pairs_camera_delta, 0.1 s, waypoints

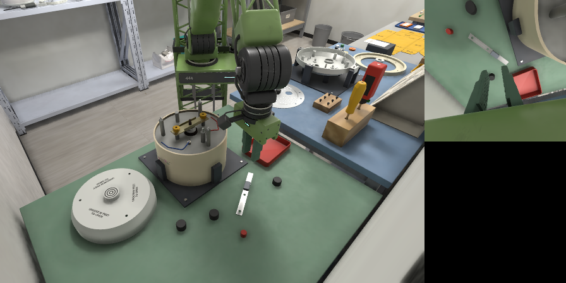R 100 38 661, 0 76 65, -55 -55 63, 26. Base. Camera 585, 0 -75 -66

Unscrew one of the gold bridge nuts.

position x=-15 y=-48 z=-19 rotation rx=-0.1 ry=+22.6 rz=+19.6 | base forward=+0 left=+0 turn_left=-0.1
